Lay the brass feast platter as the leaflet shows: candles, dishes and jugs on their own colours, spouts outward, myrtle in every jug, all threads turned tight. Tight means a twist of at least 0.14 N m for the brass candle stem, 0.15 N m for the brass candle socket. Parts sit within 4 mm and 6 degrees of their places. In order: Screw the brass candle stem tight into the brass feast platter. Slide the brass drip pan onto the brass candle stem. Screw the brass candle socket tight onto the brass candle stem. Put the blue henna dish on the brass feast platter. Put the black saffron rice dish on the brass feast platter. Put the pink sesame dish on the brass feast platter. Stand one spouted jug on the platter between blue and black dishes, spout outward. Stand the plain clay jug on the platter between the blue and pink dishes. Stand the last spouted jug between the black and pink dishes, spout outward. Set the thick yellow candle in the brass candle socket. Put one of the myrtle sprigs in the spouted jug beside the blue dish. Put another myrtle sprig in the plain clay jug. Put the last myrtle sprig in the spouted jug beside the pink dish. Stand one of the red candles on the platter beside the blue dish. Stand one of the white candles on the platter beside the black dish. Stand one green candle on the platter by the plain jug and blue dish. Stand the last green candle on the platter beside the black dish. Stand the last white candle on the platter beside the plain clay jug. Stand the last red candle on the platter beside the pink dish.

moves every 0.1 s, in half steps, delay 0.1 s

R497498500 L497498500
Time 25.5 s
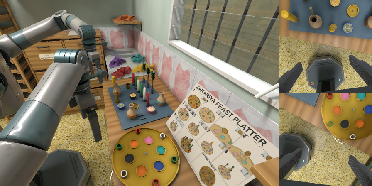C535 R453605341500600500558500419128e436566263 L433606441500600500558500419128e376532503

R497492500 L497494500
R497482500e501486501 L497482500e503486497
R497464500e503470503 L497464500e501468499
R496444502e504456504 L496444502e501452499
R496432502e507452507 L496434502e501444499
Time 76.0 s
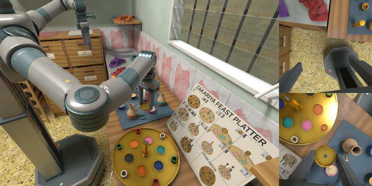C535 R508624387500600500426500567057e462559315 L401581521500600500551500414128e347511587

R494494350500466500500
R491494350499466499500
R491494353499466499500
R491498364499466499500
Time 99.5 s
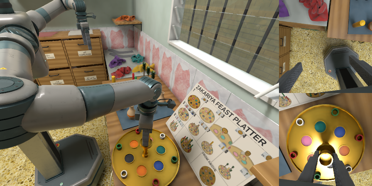C535 R506630344499600500476500403035e441540294 L401581521500600500551500414128e347511587

R499498501499646499500
R497498500500646500500
R497498500500646500500
R497498500500646500500
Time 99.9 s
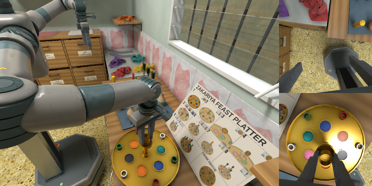C535 R506630345500600500409500458035e441540294 L401581521500600500551500414128e347511587

R497498500500646500500
R497498500500646500500
R497498500500646500500
R497498500500646500500
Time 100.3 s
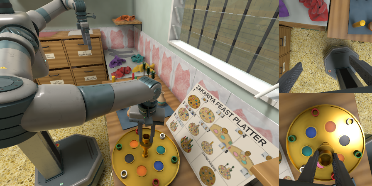C535 R507630345500600500407500536035e441540294 L401581521500600500551500414128e347511587

R496498502500646500500
R496498502500646500500
R496498502500648500500
R496498502500648500500
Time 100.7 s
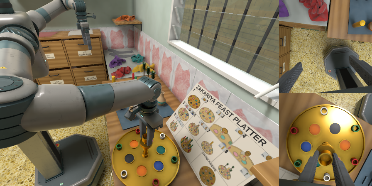C535 R507630344500600500461500592035e441540294 L401581521500600500551500414128e347511587

R496498502500646500500
R496498502500646500500
R496498502500646500500
R496498502500646500500
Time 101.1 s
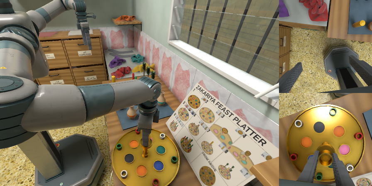C535 R507631344500600500539500592035e441540294 L401581521500600500551500414128e347511587

R496498502500646500500
R496498502500646500500
R496498502500646500500
R496498502500648500500
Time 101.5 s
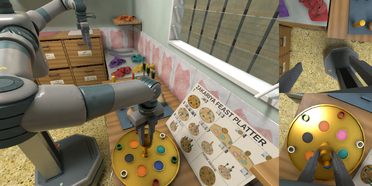C535 R507631344500600500589500545035e441540294 L401581521500600500551500414128e347511587

R497498503500640500500
R497498503500602500500
R497498503500558500500
hold
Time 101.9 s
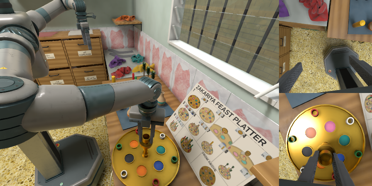C535 R507631344500600500597500475035e441540294 L401581521500600500551500414128e347511587

hold
hold
hold
R497498503500498500512
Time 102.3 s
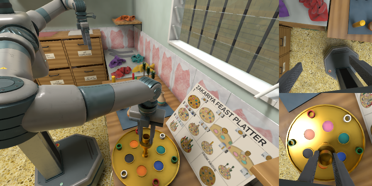C535 R507631344500600500596500472035e441540294 L401581521500600500551500414128e347511587

R497498503500488500500
R497496500500452500500
R497496500500410500500
R496496499500376500500
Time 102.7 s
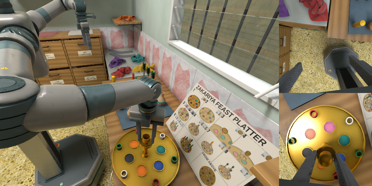C535 R507631345500600500600500491047e442540295 L401581521500600500551500414128e347511587

R497498500500360500500
R497498500500356500500
R497498500501354499500
R497498500501354499500
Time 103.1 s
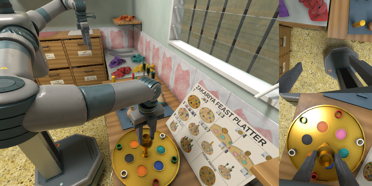C535 R506631345500600500577500563047e441540295 L401581521500600500551500414128e347511587

R497496500501354499500
R499496501500354500500
R499496501500354500500
R499498501500354500500
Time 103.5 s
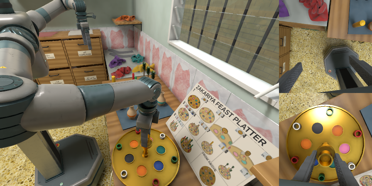C535 R507631344500600500508500600047e441540294 L401581521500600500551500414128e347511587

R497498500500354500500
R497498500500354500500
R496498502500354500500
R497496500500354500500
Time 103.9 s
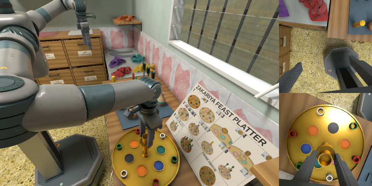C535 R507631344500600500434500575047e441540294 L401581521500600500551500414128e347511587

R496498502500354500500
R497498500500354500500
R497498500500352500500
R497496500500352500500
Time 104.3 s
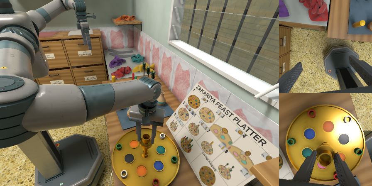C535 R506631345500600500401500515047e441540294 L401581521500600500551500414128e347511587

R497496500500354500500
R497496500500354500500
R497498500500354500500
R497498500500354500500
